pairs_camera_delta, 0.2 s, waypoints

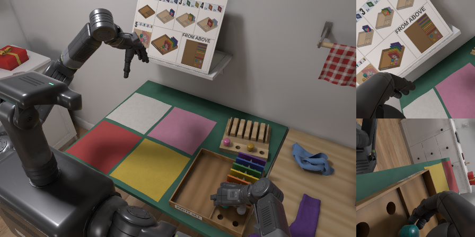R 172 302 1005, 8 38 92, -99 -6 11, 33, tips 15 22 125, 24 70 126, 6 71 125, -10 41 65, -22 40 59. L -151 -187 1010, 3 74 67, -51 59 -63, 96, tips 15 12 123, 21 -106 124, 4 -106 125, -13 -107 122, -28 -104 102. Base. Camera 956, -3 -74 -67

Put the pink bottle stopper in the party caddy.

R: position x=-2 y=-10 z=-11 grip=+1 thumb thumb_x=+0 thumb_y=+0 thumb_z=+0 index index_x=+0 index_y=+0 index_z=+0 middle middle_x=+0 middle_y=+0 middle_z=+0 ring ring_x=+0 ring_y=-1 ring_z=+0 little little_x=+1 little_y=-1 little_z=+1 | L: position x=+0 y=+0 z=+0 | base forward=+0 left=+0 turn_left=+0.0
